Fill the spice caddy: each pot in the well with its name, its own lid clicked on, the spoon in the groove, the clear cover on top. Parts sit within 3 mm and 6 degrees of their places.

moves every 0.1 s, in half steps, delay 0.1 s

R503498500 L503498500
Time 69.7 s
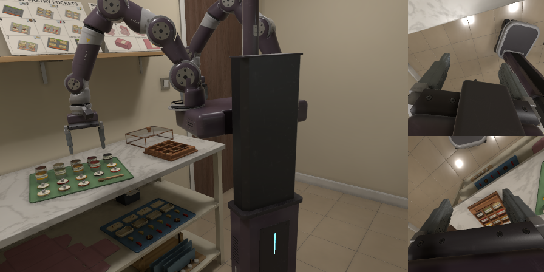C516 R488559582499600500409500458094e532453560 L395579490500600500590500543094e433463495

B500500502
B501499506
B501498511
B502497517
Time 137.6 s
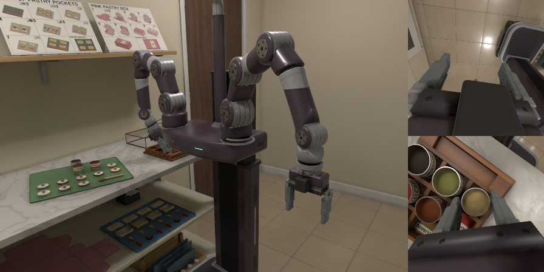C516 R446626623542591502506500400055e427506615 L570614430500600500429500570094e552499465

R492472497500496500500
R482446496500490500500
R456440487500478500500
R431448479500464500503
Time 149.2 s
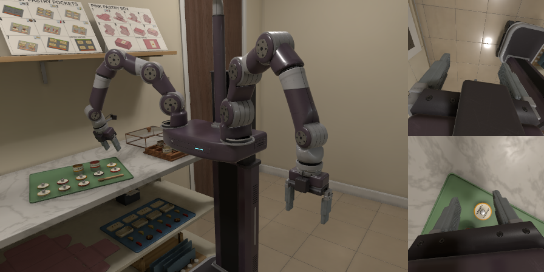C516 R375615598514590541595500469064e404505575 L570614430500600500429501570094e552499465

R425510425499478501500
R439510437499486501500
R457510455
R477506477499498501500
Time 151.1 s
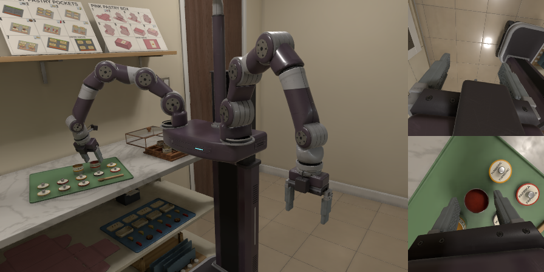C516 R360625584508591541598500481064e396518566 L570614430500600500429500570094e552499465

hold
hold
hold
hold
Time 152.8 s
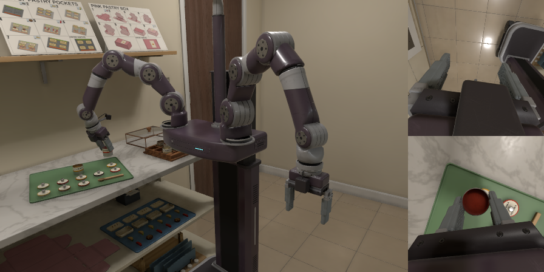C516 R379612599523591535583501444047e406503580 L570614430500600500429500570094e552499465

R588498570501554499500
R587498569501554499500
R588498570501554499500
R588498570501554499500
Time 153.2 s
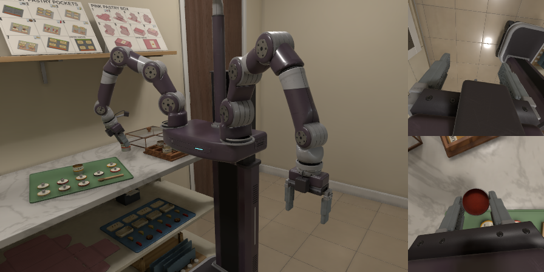C516 R399612615535591522554500416047e412500594 L570614430500600500429500570094e552499465

R584498569501554499500
R581500566501552499500
R567500555501542499500
R548498539501530499500
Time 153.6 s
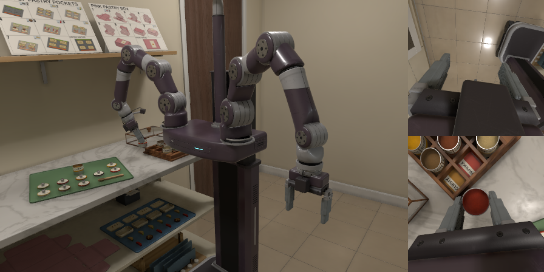C516 R417612629541591506517499401047e421499608 L570614431500600500429500570094e552499465

R526498520501516499500
R509498506
hold
hold
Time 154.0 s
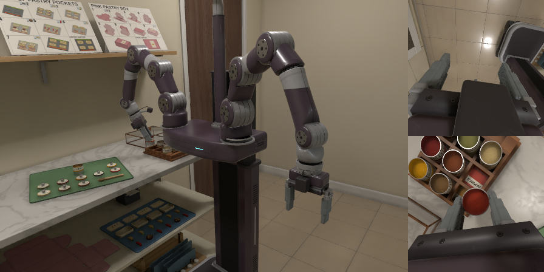C516 R422612633542591503507500400047e422499611 L570614430500600500429500570094e552499465

hold
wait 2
R499500499
hold
hold
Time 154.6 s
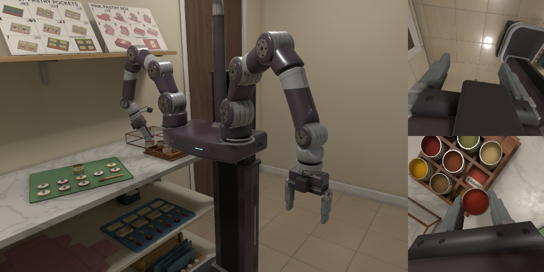C516 R421612633542591503507500400047e422499611 L570614430500600500429501570094e552499465

hold
R525500500
R550502501
R555510501
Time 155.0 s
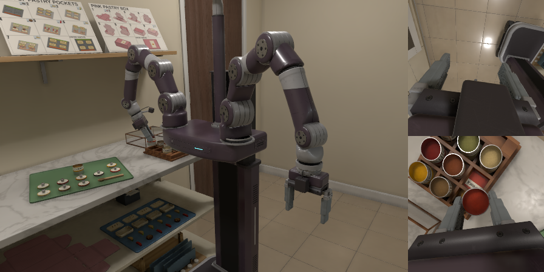C516 R427612633542591503507500400047e425498611 L570614430500600500429501570094e552499465

R550518501501502499500
R531526500
R511530500
R500532500
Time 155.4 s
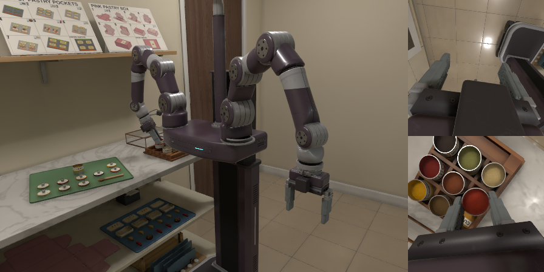C516 R434618633542591502506500400047e426501615 L570614430500600500429500570094e552499465

R499532499
R500530500
R500526500
R500514500
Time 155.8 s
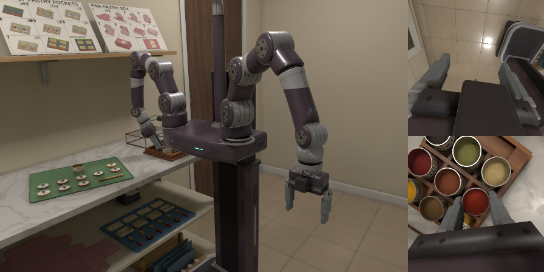C516 R434625633543590502506500400047e423507618 L570614430500600500429500570094e552499465

R499504499
hold
hold
R500504500500500500510
R500504500500500500508
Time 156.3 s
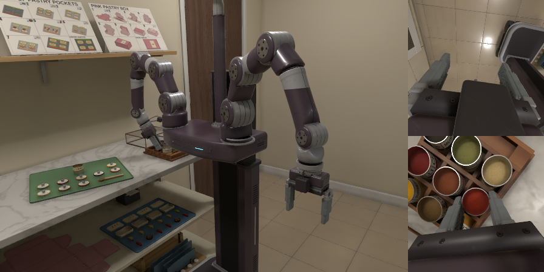C516 R434625633543590503506500400047e423507618 L570614430500600500429500570094e552499465

hold
hold
R499494499
R497472497500498500500
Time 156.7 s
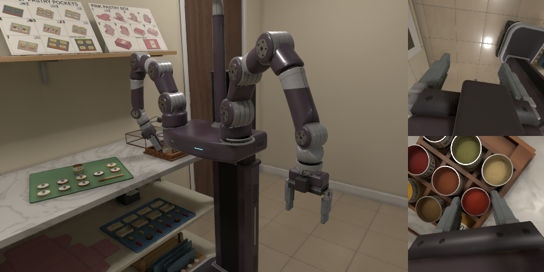C516 R434626633543590503506500400055e423507618 L570614431500600500429501570094e552499465

R491452494500494500500
R465458476500480500500
R436478456500466500503
R419492448500458500500
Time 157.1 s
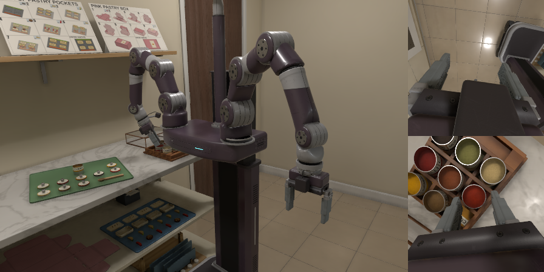C516 R429618630542590508517501401055e421501608 L571614431500600500429501570094e552499465

R416498445499454499500
R415502444497454500500
R415502444499456501500
R416500445499456501500
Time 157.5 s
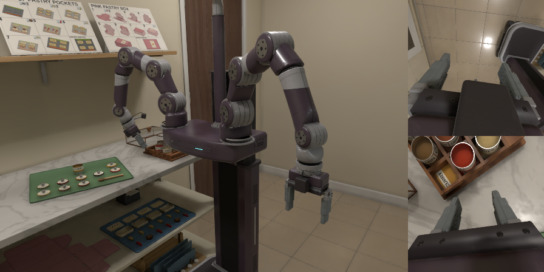C516 R410617618537590522549500413058e412502594 L570614430500600500429501570094e552499465

R415500444499454501500
R415502444499454501500
R412502444497454500503
R412500444497454500500
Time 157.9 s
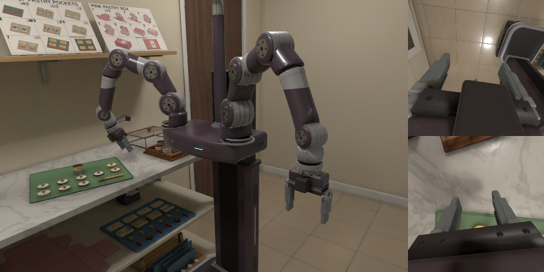C516 R391617605528590533576501435058e406505581 L570614430500600500429501570094e552499465

R413500442499454501500
R413502442499454501500
R413500442499454501500
R413500442499454501500
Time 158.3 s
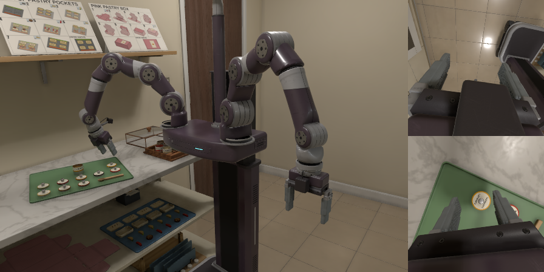C516 R372617592515590540594500465061e401509571 L570614430500600500429500570094e552499465

R413500442499454501503
R413500442499454501500
R418500444499456501500
R433502454499464501500
